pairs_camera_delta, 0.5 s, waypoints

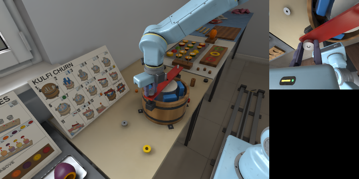R 75 1 574, 6 78 62, 84 -38 39, 28. Base. Camera 564, -6 -78 -62

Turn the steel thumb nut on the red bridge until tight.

position x=+3 y=+4 z=-5 rotation rx=+1.8 ry=+23.2 rz=+18.4 grip=-9 | base forward=+0 left=+0 turn_left=+0.0
